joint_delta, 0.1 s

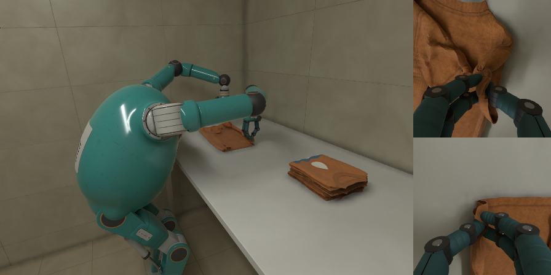R joints 117 31 -77 68 93 -89 -117, 571 17 45, -1 0 -100, -100 0 1, 0, tips 0 -5 146, 12 6 146, -12 7 146. L joints 135 74 -115 89 -67 72 43, 568 299 77, 0 0 -100, 99 16 0, 0, tips 0 8 146, 12 -7 147, -12 -2 147. Torso joints 375. Base. Camera -102 -993 490, 36 87 -34, 91 -40 -5

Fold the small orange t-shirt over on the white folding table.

R497501500510498502507500t500525484i500481490m500480490 L497508493523491485542500t500474484i500521489m500520489 B500500500
